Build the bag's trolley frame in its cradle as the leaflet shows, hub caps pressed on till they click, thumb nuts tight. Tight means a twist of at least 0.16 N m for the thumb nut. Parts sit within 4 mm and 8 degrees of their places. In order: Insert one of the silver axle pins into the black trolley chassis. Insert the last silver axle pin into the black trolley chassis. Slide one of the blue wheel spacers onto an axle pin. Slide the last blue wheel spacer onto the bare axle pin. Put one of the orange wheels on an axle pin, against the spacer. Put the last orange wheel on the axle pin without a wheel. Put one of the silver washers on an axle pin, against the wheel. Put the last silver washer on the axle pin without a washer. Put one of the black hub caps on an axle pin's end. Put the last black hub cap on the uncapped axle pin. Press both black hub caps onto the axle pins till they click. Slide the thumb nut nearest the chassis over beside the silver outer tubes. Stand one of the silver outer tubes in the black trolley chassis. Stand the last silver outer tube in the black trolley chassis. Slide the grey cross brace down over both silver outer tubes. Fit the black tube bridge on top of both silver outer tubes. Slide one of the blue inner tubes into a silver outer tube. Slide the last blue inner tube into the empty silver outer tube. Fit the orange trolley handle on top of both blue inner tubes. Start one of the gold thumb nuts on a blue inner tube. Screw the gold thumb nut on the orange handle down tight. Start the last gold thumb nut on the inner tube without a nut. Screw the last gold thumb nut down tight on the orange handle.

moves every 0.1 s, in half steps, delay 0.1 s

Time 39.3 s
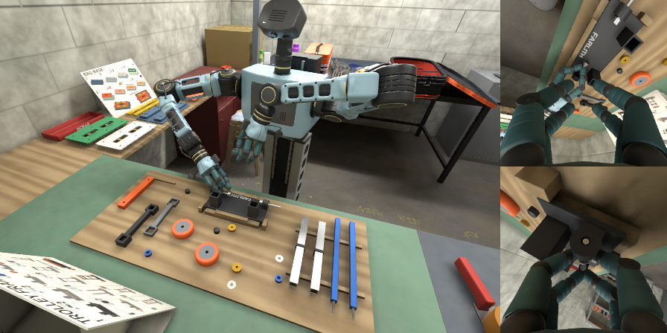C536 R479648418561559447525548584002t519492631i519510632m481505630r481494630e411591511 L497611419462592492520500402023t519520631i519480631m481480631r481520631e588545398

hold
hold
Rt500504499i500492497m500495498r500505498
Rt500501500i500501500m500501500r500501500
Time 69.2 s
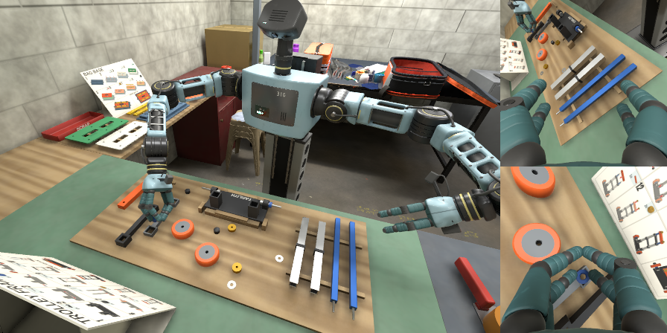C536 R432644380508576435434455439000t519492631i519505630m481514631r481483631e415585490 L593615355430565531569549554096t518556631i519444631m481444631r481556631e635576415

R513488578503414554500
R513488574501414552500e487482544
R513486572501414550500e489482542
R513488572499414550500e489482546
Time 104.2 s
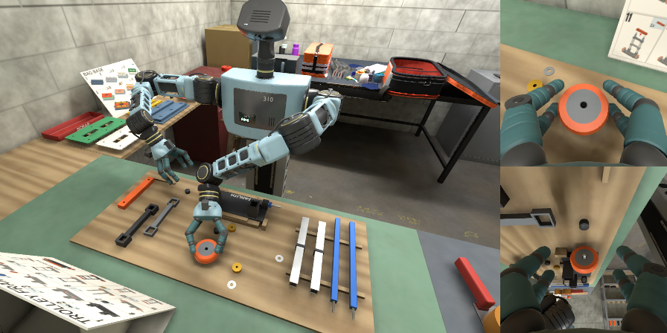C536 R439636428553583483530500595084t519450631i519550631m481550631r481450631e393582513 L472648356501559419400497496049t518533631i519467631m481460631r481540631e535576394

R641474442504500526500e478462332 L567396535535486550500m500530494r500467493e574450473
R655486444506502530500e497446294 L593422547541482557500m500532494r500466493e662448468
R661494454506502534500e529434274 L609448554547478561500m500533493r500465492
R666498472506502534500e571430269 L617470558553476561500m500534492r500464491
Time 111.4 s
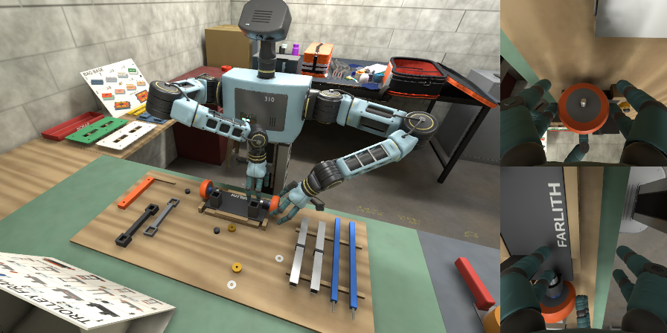C536 R511650419505600493531505595084t519450631i519550631m481550631r481449631e436567426 L529652399445581518469500405084t518550632i519450631m481457632r481542632e627583416

Lm500495500r500506500
Lm500494500r500506500
hold
Rr500500501 L500496502
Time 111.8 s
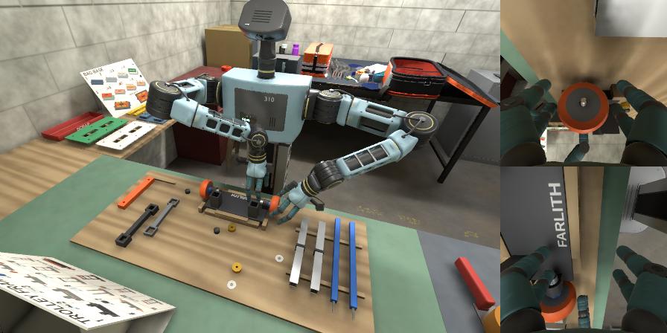C536 R511650419505600493531505595084t519450631i519550631m481550631r481450631e436567426 L529652399445581518469500405084t518550632i519450631m481453632r481548632e627582416

L506484500m500498500r500502500
L512466496
Rr500500499 L510444482492506492500
Rr500500499 L500428466482512484500
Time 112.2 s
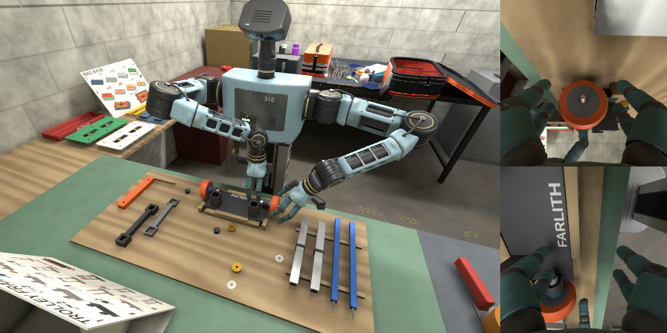C536 R511650419505600493531505595084t519450631i519550631m481550631r481449632e436567426 L530650399445581518469500405084t518550632i519450631m481450631r481550632e628582417

L483422450472520474500e465464450
L469426442466522470500
L465440446470520472500
L467454454476516478500
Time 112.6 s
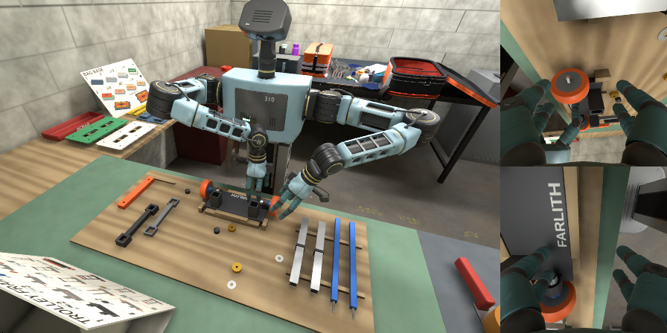C536 R511650419505600493531505595084t519450631i519550631m481550631r481449631e436567426 L529638391456589511460492409084t518550632i519450631m481450632r481551632e624577411

L480472472
hold
L498494498498502498500
L500498502
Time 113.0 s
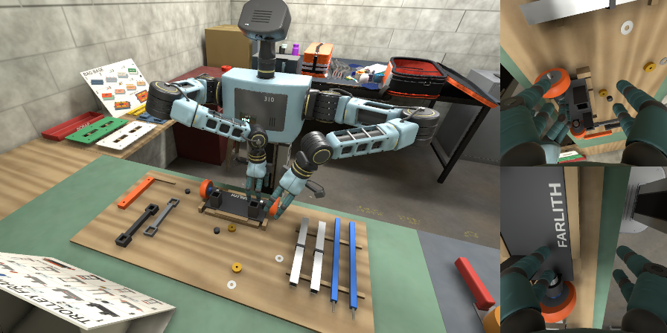C536 R511650419505600493531505595084t519450631i519550631m481550631r481450631e437567426 L525632385466594504453487413084t518550632i519450631m481450632r481551632e617573404

Rr500500501
hold
hold
hold
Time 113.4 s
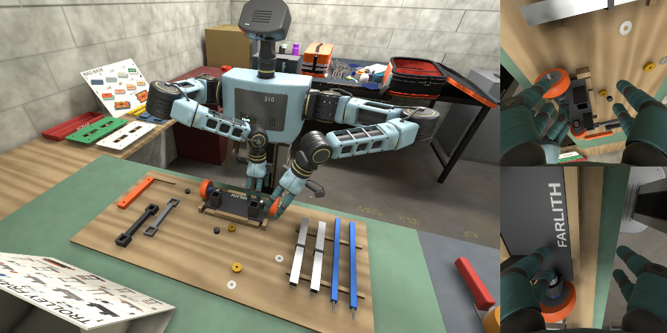C536 R511650419505600493531505595084t519450631i519550631m481550631r481449631e437567426 L525632385466594504452487413084t518550632i519450631m481450632r481551632e617573404

hold
L500500504
hold
hold
Rr500500499 L500500502
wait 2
Lt500501500i500499500m500499500
Lt500504500i500495500m500496500r500504500
Lt500510500i500490500m500490500r500510500
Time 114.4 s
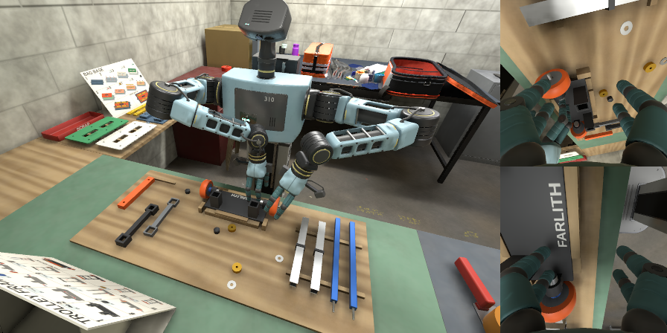C536 R511650419505600493531505595084t519450631i519550631m481550631r481450631e436567426 L526632385466594504452487413085t518551632i519449631m481449632r481551632e617573404

Lt500513500i500487500m500487500r500513500
Lt500511499i500489499m500488499r500512499
hold
Li500497500
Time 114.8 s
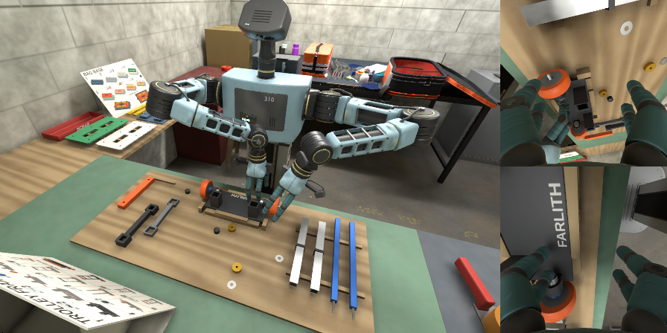C536 R511650419505600493531505595084t519450631i519550631m481550631r481449631e437567426 L526632385466594504452487413112t518565631i519436631m481436631r481564631e617573404

Lm500499500r500501500
Rr500500501
L496500498t500488500i500512500m500512500r500488500
L490502490t500487500
L482506478t500488500i500511500m500511500r500489500
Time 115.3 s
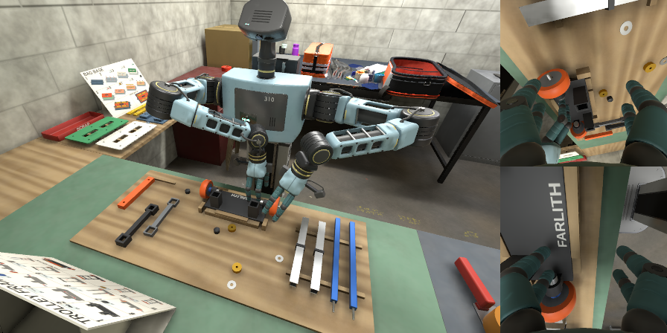C536 R511650419505600493531505595084t519450631i519550631m481550631r481449631e437567426 L525632385466594504452487413103t518559631i519440632m481440632r481560632e617573404

L475510464t500488500i500511500m500511500r500489500
L467514452t500488495i500511499m500511499r500489499
L461516441t500488489i500511494m500511494r500489494
L455518431t500483483i500512488m500512488r500488488
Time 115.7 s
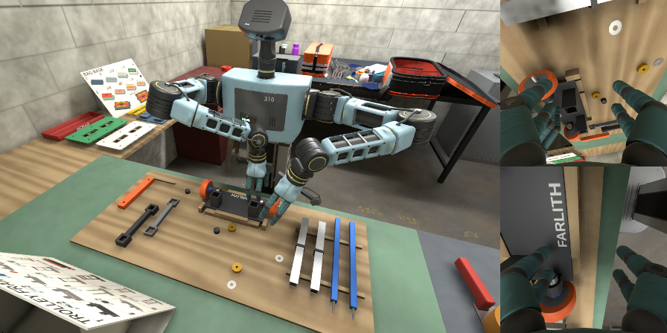C536 R511650419505600493531505595084t519450631i519550631m481550631r481449632e437567426 L521634378466594505452487413073t518543628i519454631m481453631r481547631e613573400

Rr500500499 L451520425494500500500t500486486i500516483m500516483r500484483e435498459
L449518427486504496500t499490489i500514485m500514485r500486485
L453516437470512490500t499494494i500510489m500510489r500490489
L459514447458520485500t500498497i500507493m500508493r500492493
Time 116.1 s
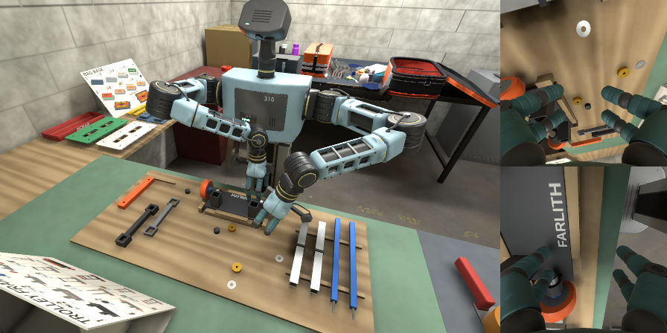C536 R511650419505600493531505595084t519450631i519550631m481550631r481450631e437567426 L513638365468595502450485415039t518526611i519471614m481471614r481529614e602573393

L465512454452524481500t500498499i500502497m500502497r500498497
L469510460450526479500i500502498m500503498r500497498
L471510464450526475500t500497499i500503499m500503499r500497499
L472508466450526473500t500499500i500502500m500502500r500498500
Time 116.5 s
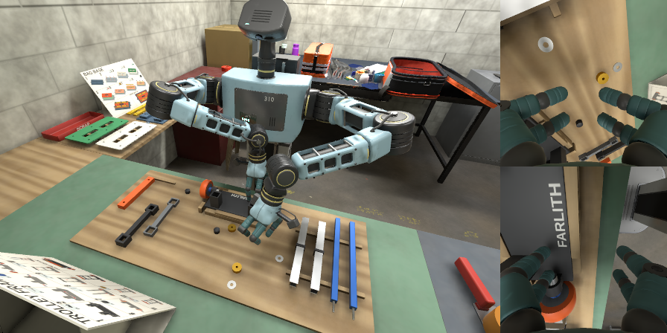C536 R511650419505600493531505595084t519450631i519550631m481550631r481449631e437567426 L507640357477595481437471429032t518524609i519475609m481476609r481524609e592571389

L474508466452524471500i500501500m500501500r500499500
L474508468454524469500
Rr500500501 L474508468453524465500e422484491
L474508468455524463500e416488493
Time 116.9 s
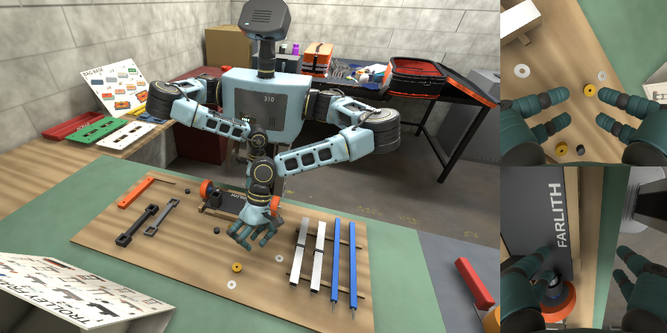C536 R511650419505600493531505595084t519450631i519550631m481550631r481449631e437567426 L503642351489590458422466448030t518523609i519477609m481477609r481523609e582568387

L474508468455522461500e412490497
L474510466457520459500
R500500502 L474512466459518457500
L473514464463518457500
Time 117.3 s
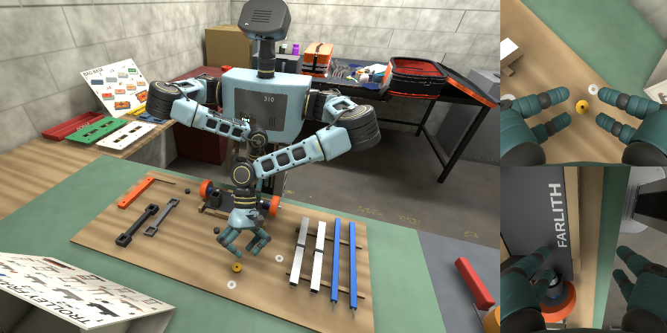C536 R511650419505600493531505595084t519450631i519550631m481550631r481449632e437567426 L499644344502578438409475466030t518523609i519477609m481477609r481523609e568566386

L471516462465516456500
L471518460469514460500
L473522462476510466500
Rr500500499 L480524468482506476500
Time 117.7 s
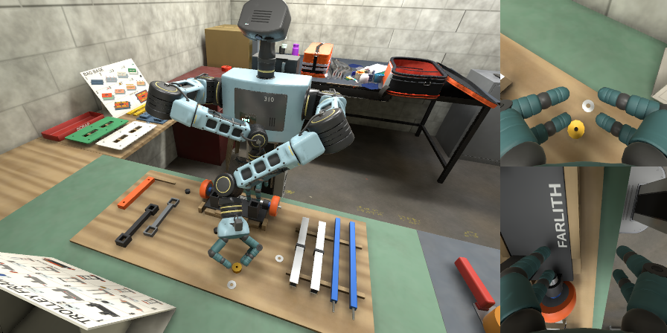C536 R510650419505600493531505595084t519450631i519550631m481550631r481449632e437567426 L494647337514564424403494477030t518523609i519477609m481477609r481523609e552570388

L488526478
L496522488
L500512496
hold
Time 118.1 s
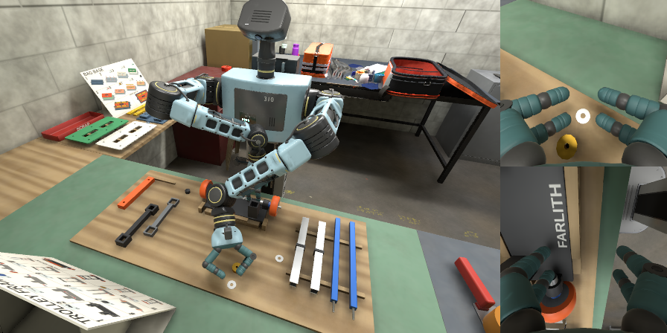C536 R510650419505600493531505595084t519450631i519550631m481550631r481450631e437567426 L492651333517558420402500479030t518523609i519477609m481477609r481523609e545575390

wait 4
Rr500500501 L502498500
hold
hold
hold
L502514500
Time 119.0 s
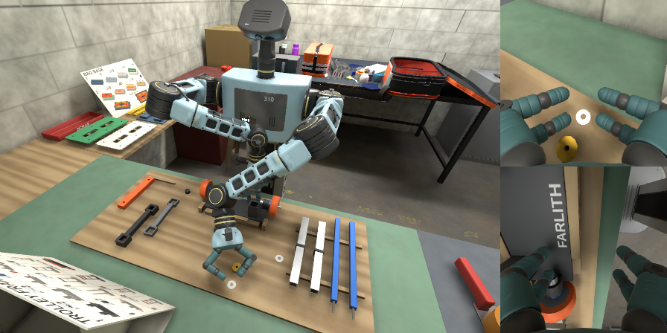C536 R510650419506600493531505595084t519450631i519550631m481550631r481449631e437567426 L492651333517558420402500479030t518523609i519477609m481477609r481523609e545576389

L504530496
L504540494
L502538494
L502526498
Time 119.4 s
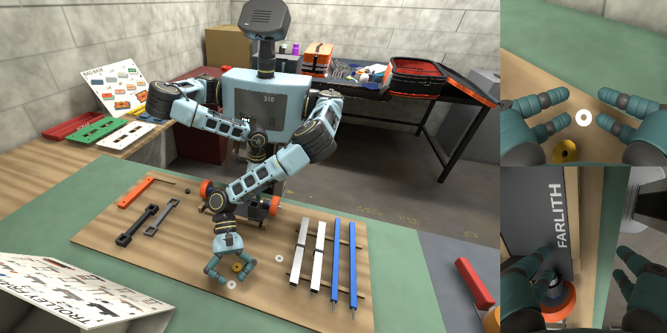C536 R510650419505600493531505595084t519450631i519550631m481550631r481449632e437567426 L493656331517558420402500479030t518523609i519477609m481477609r481523609e544579390

Rr500500499 L502512500498502500500
hold
hold
hold
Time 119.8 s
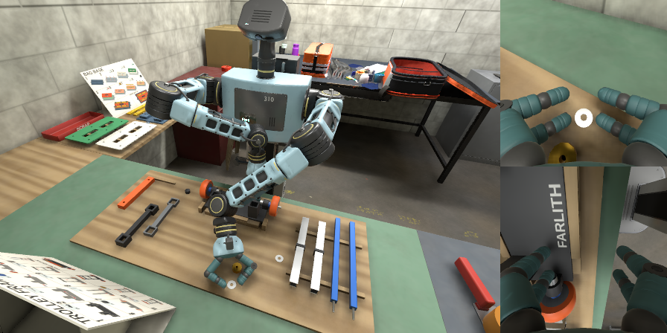C536 R510650419505600493531505595084t519450631i519550631m481550631r481449631e437567426 L493658331516557420402500480030t518523609i519477609m481477609r481523609e543581390

Lt500495500i500505500m500505500r500495500
hold
Lt500495500i500505500m500505500r500495500
Lt500495500i500505500m500505500r500495500
Lt500495500i500505500m500505500r500495500
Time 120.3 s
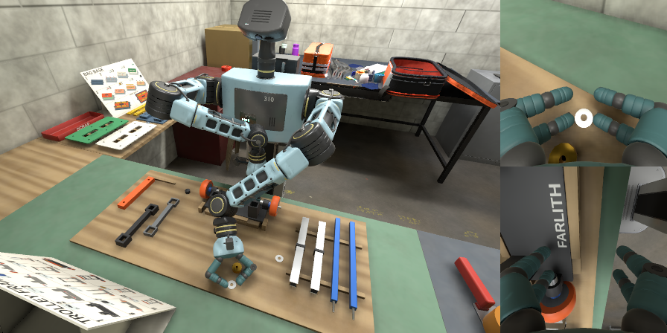C536 R510650419505600493531505595084t519450631i519550631m481550631r481449631e437567426 L493658331516557420402500480021t518518609i519481609m481482609r481519609e543581390

Rr500500501 Lt500495500i500505500m500505500r500495500
L500500502t500495500i500505500m500505500r500495500
Lt500495500i500505500m500505500r500495500
Rr500501500 Lt500495500i500505500m500500499r500500499
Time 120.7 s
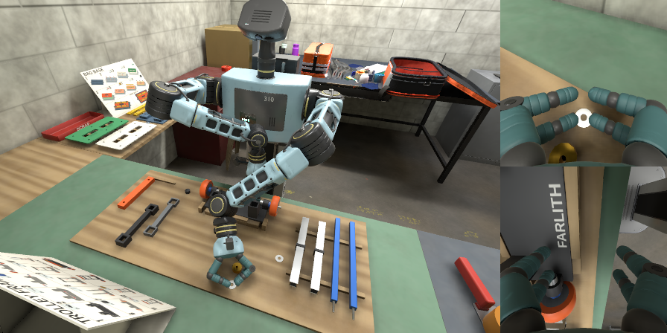C536 R510650419505600493531505595084t519450631i519550631m481550631r481449631e437567426 L493658331516557420402500480009t518512609i519487609m481486609r481514609e543581390

Lt500495500i500505500m500500499r500500499
Lt500496500i500505500
Lt500499498i500502498m500503498r500497498
Lt500495495i500509492m500511493r500489493
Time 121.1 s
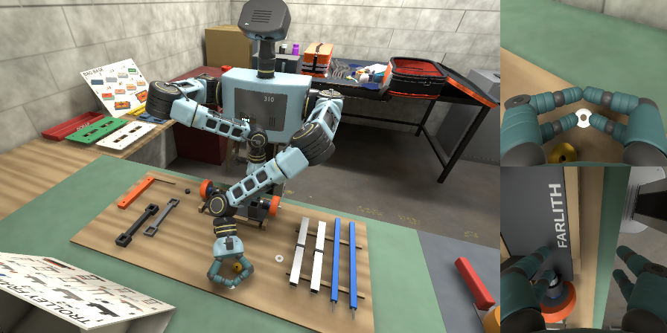C536 R510650419505600493531505595084t519450631i519550631m481550631r481450631e437567426 L493658331516557420402500480000t518506610i519493610m481486609r481514609e543581390

Lt501497497i500505495m500508496r500493496
Lt501500500i500500499m500503498r500497498
Lt500501501i500499500m500503499r500497499
Lt500501500
hold
L502498504t500496497i500506496m500508495r500492495
L504482508t500491492i500514488m500517487r500483487
L510462518504498506500t500490491i500516485m500519483r500481483
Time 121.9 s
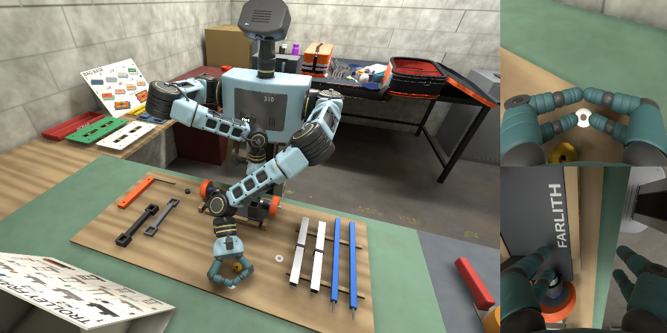C536 R510650419505600493531505595084t519450631i519550631m481550631r481450631e437567426 L493658331516557420402500480000t519506608i519493608m481486609r481514609e543581390

Rr500499500 L531452542510496522500t500494495i500510491m500516488r500484488
L551454569521492540500t500498498i500505496m500512492r500489492
L567466587531488554500t500501500i500500499m500507496r500493496
L573476595541482563500t500503501i500496501m500503498r500497498
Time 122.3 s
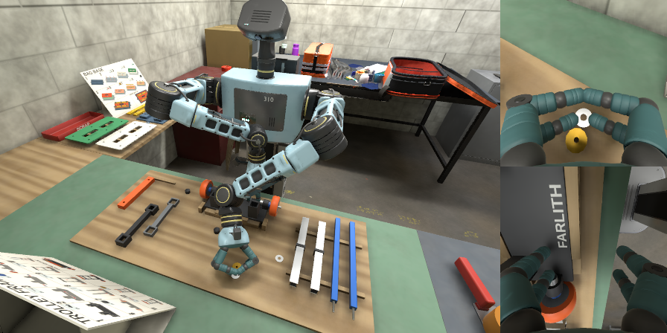C536 R510650419506600493531505595084t519450631i519550631m481550631r481449631e437567426 L496652337512563423403491478000t519505606i519495606m481486609r481514609e552573387

L571484593549478567500t500503501
L569486591553474567500
L565488587557472565500t500495497i500508494m500512492r500488492
Rr500501500 L565490585561470561500t500489491i500516485m500519483r500481483
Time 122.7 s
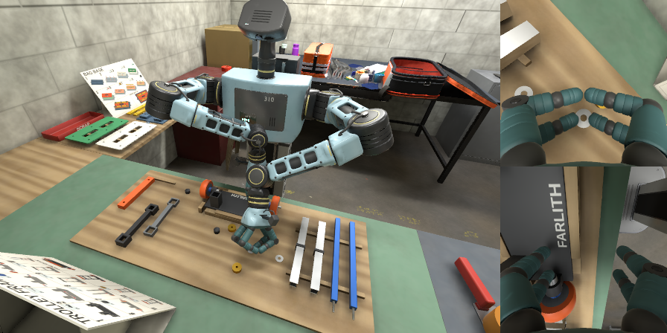C536 R510650419506600493531505595084t519450631i519550631m481550631r481449631e436567426 L508650353492581442415464462001t519509607i519491607m481486609r481514609e580569386

L565492583567468557500t500487488i500518481m500523477r500477477
L565492583571468553500t500492493i500512489m500520482r500480482
L565492585573468547500t500495496i500507494m500517486r500483486
L565492589575468541500t500499499i500503498m500512491r500487491
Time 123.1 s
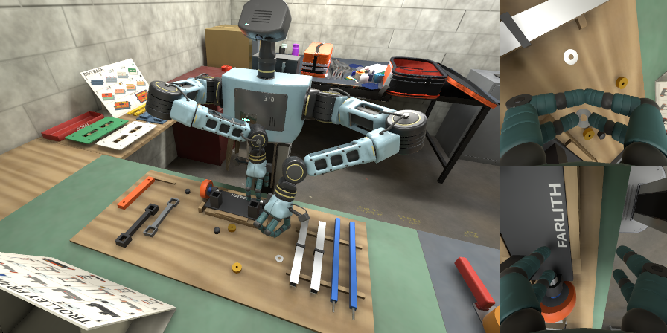C536 R511650419506600493531505595084t519450631i519550631m481550631r481450631e436567426 L519648368470591470438458434000t519505605i519496604m481487609r481514609e607573396

L567494593575468535500t500502501i500499501m500508495r500492495
L567498597574470531500t500505503i500494503m500503498r500497498
L561512599564476523500i500494503m500502498
L551530597552484517500t500500499i500499500m500506496r500493496
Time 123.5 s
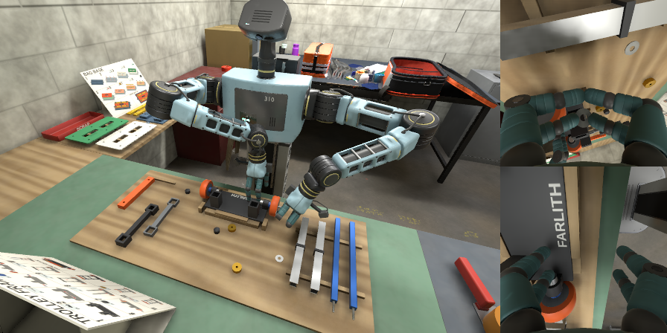C536 R511650419506600493531505595084t519450631i519550631m481550631r481450631e436567426 L530648383453588501461480410000t519508607i519493605m481487609r481514609e624579411

L527544574534490510500t500492493i500511491m500515488r500485488
L507550544t500487488i500518482m500522479r500478479
L494536520t500489491i500516485m500522478r500477478
Lt500493496i500510492m500520482r500480482
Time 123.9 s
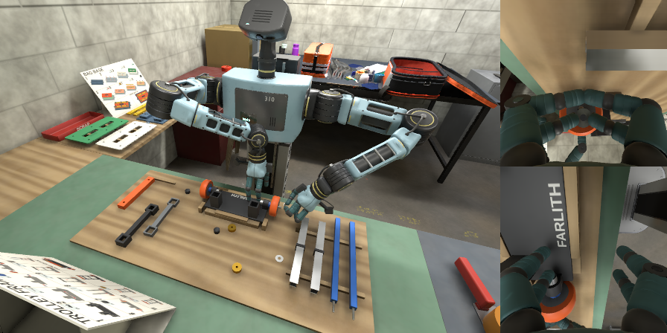C536 R511650419505600493531505595084t519450631i519550631m481550631r481449631e436567426 L536654397445582517469499405000t519506604i519495603m481487609r481513609e630582420

L498504504t500497498i500506496m500516487r500483486
Rr500500499 Lt500499500i500501499m500513491r500487491
Lt500503501i500497501m500508494r500492494
Lt500505503i500493504m500503498r500497498
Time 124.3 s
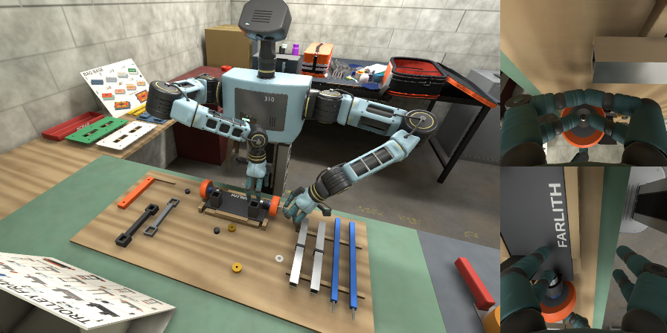C536 R511650419505600493531505595084t519450631i519550631m481550631r481450631e436567426 L536656398445582518469500405000t519506605i519495604m481487609r481513609e629582419

Lt500505503
Rr500500501 Lt500500501i500500501m500507495r500493495
L498500502t500491494i500512491m500515488r500484488
Lt500486488i500519482m500522479r500478479
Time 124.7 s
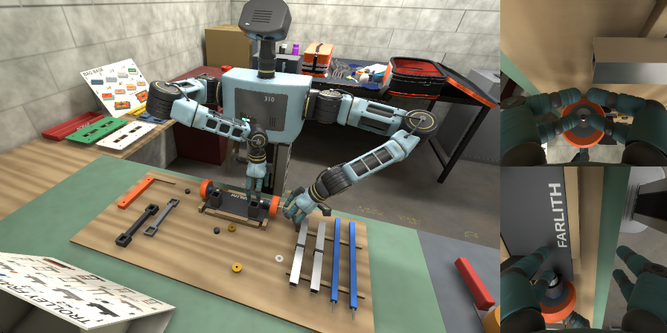C536 R511650419505600493531505595084t519450631i519550631m481550631r481450630e436567426 L536656397445582518469500405005t519511608i519490607m481487609r481514609e629582419

Lt500488490i500516484m500523478r500477477
Lt500493495i500510492m500520482r500480482
L498498502t500497498i500505496m500517486r500483486
Lt500500499i500501499m500513491r500487491
Lt500503501i500497501m500508494r500492494
L498500502500500502500t500505503i500493504m500503498r500497498
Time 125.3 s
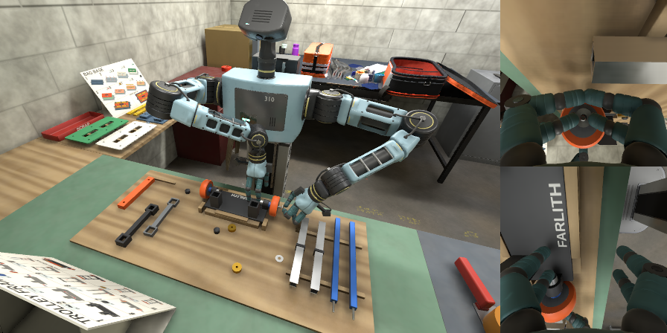C536 R511650419505600493531505595084t519450631i519550631m481550631r481449631e436567426 L535656397445582518469500405000t519507605i519494603m481487609r481514610e629582419

L496502504502500506500
L492502504502500508500t500499501i500500501m500507496r500493496
L488500506t500491494i500511492m500516488r500484488
L486500506t500486488i500519482m500522479r500478478
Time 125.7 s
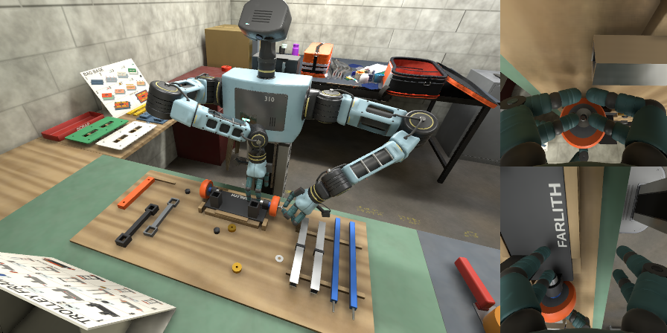C536 R511650419505600493531505595084t519450631i519550631m481550631r481449631e436567426 L534656398443580519469500405002t519509607i519491606m481487609r481514610e629583419

L486498508t500489490i500516485m500523478r500477477
L486498506t500494495i500510492m500520482r500479481e492494484
L486498506t500497498i500506496m500517486r500483486
Lt500499500i500501499m500513491r500487490
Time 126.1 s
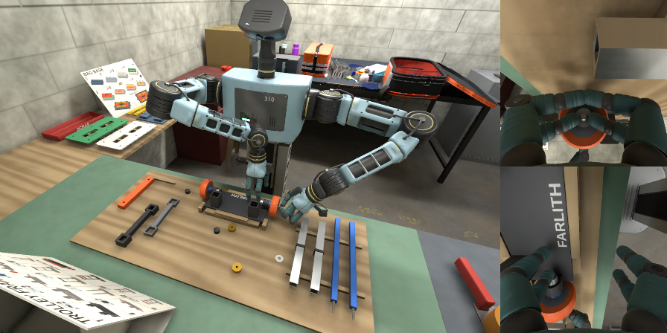C536 R511650419505600493531505595084t519450631i519550631m481550631r481449631e436567426 L532656399442579519469500405000t519505604i519496603m481487609r481514610e628583417

L494500504t500503502i500497502m500508495r500491494
Lt500505503i500493504m500503498r500496497
Lt500505503r500497498
Lt500499500i500500501m500507495r500493495
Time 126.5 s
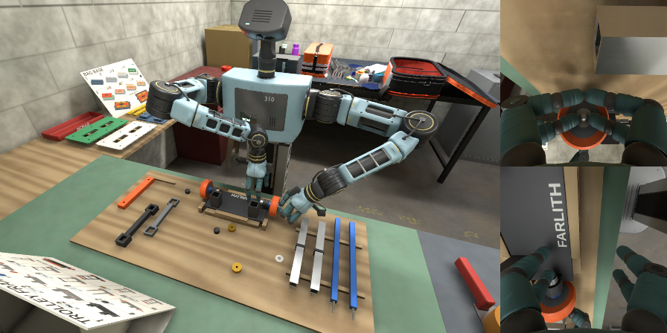C536 R511650419505600493531505595084t519450631i519550631m481550631r481449631e436567426 L531656399442579519469500405002t519509607i519491606m481486609r481514610e628582416

Lt500491493i500511491m500516487r500484487
Lt500489491i500515488m500518484r500482484
Lt500499497i500504495m500511490r500488490
Rr500499499 Lt500513504i500488504m500499497r500501497
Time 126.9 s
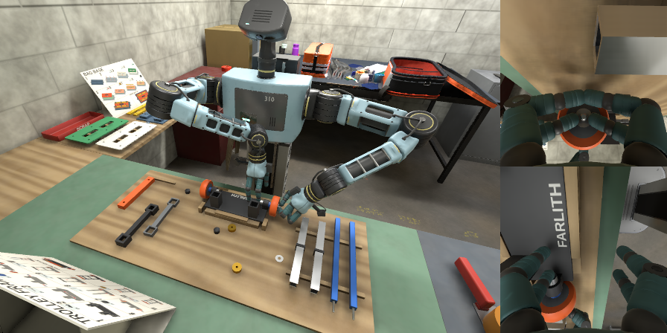C536 R511650419505600493531505595084t519450631i519550631m481550631r481449631e436567426 L531656399442579519469500405000t519505604i519495603m481487609r481514610e627582416

Lt500519505i500478506m500490500r500509499
Lt500518504i500480506m500489501r500511500
Li500488503
Lt500503500
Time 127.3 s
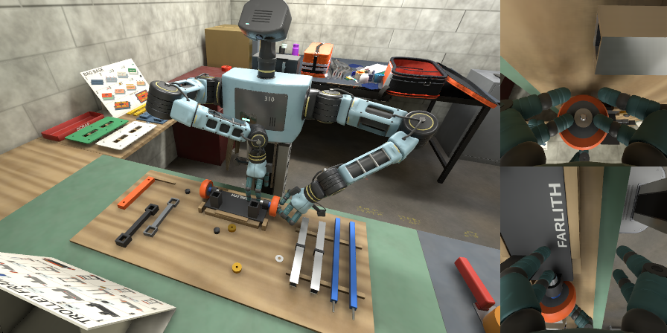C536 R511650419505600493531505595084t519450631i519550631m481550631r481449630e436567426 L531657399442579519469500405032t519524609i519477608m481478609r481522609e627582416

Lt500501500m500499500r500501500
Rr500500501 Li500499500
hold
Lt500500501
Li500500501
Lt500499500
Li500501500
Rt500501500i500499500m500499500 Lt500501500i500499500m500499500r500501501
R498486502t500512500i500488500m500489500r500511500 L504490502t500503502i500497502m500496502r500503503
R494466500500498500500 L510476500m500497503
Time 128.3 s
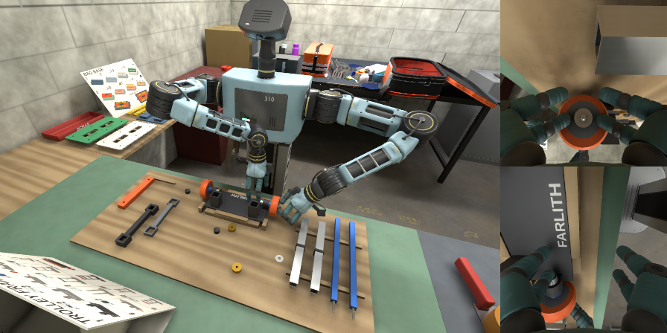C536 R511650419505600493531505595084t519450631i519550631m481550631r481449631e436567426 L531657399442579519469500405033t519524609i519476609m481476609r481524609e627582416

R494444492492482502500t500512500i500489500m500489500r500511500 L528460494t500502502i500498502
R498432480478460504500t500512500i500489500m500489500r500511500 L548448487m500499501
R506432466468440508500t500512500i500488500m500488500r500511500 L570450479
R511438458462432513500t500512500i500488500m500488500r500512500 L584460475r500501500
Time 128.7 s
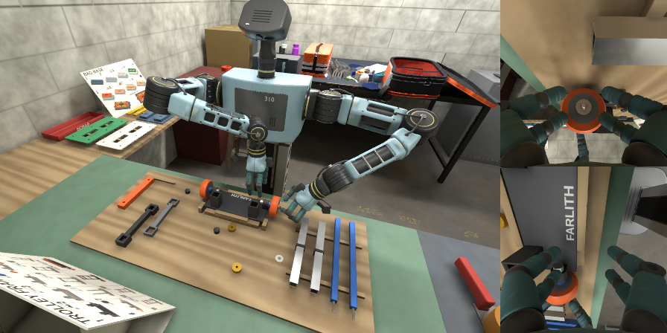C536 R510642417506599489522509597056t519465631i519537631m481537631r481462631e435563427 L535651397442579518469500405038t519527612i519473611m481473612r481527611e631582422

R513448456464436515500t500505500i500493500m500489500r500512500 L582472475
R513456458470448514500t500504500i500494500m500494500r500506500 L570482479
R510470468480466510500i500498499m500498499r500502499 L548490485
Rt500507498i500490497m500491497r500508497
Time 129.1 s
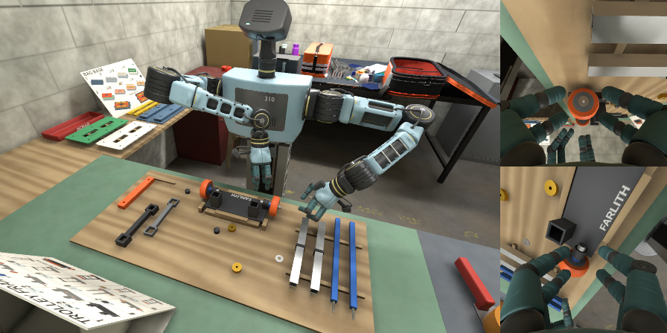C536 R512633409505596471485529594035t519475631i519526631m481525632r481474632e436557429 L549645393442579518469499405039t519527612i519473612m481473612r481527612e636583433

Rt500501500i500498500m500499500r500503500
R498498500
R498498502498500500500
Rr500499500
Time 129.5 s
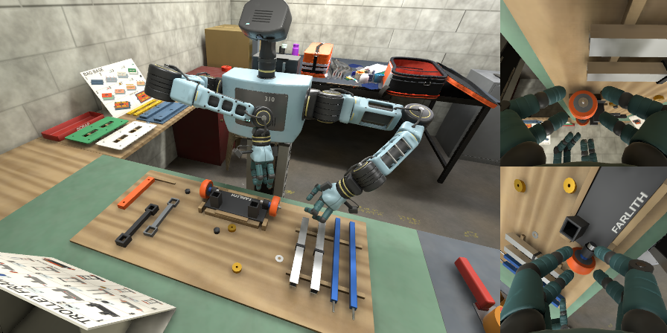C536 R513631407505595468477533592027t519478631i519522631m481522631r481478631e437555429 L552645392442579519469500405039t519527612i519473612m481473612r481527612e636583435

Rt500499500
Ri500501500r500499500
Rt500492502i500508502m500507502r500492502
Rt500480503i500522503m500522503r500478503
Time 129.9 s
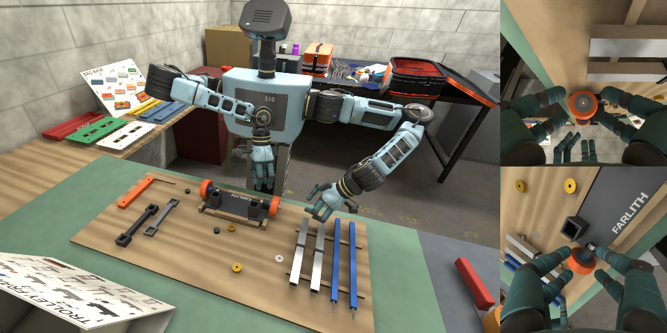C536 R513631407505594467477533591030t519477631i519523631m481523631r481477631e437555429 L552645392442579519469500405039t519527612i519473612m481473612r481527612e636583435

Rt500468502i500533502m500531502r500467502
Rt500469499i500531499m500532499r500468499
Rt500478497i500524497m500525497r500476497
Rt500488497i500514497m500515497r500486497
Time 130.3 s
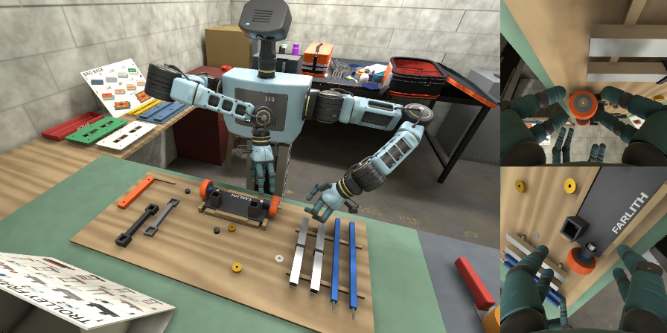C536 R513631407505594467477533591098t519442634i519556634m481555634r481444634e437555429 L552645392442579519469500405039t519527612i519473612m481473612r481527612e636583435

hold
hold
R502500490500512492500t500506499i500494499m500494499r500506499
R506500476502526484500t500512500i500489500m500489500r500512500e496508498
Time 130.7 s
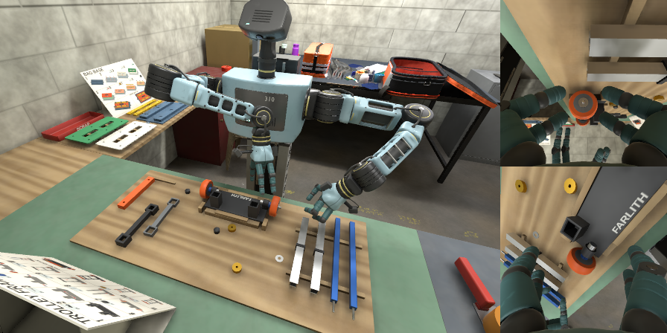C536 R513631406506594467478533592112t519436631i519564632m481564632r481436632e437555429 L552645392442579519469500405039t519527612i519473612m481473612r481527612e636583435

R511500458504546472500t500511500i500489500m500489500e492518496 L500498502
R513500450507560462500t500512500i500490500m500490500r500511500e488522496
R515500444509574454500t500511499i500490499m500490499r500510499
R515500446511580450500t500511494i500490498m500490498r500510497
